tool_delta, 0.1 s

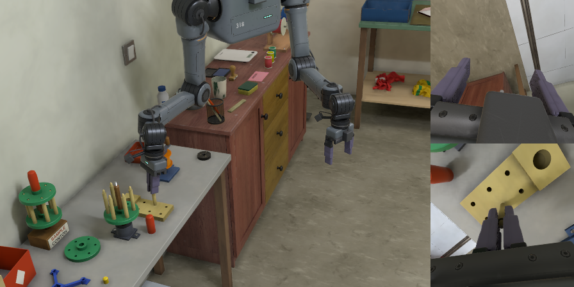R -287 1006 1484, -14 99 -10, -60 0 80, 11. L 381 995 1614, 0 100 0, -80 0 -60, 94. Base. Camera 1092, -3 49 87, 100 7 0

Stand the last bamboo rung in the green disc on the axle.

R501500494500500500489 L500500500 B500500500
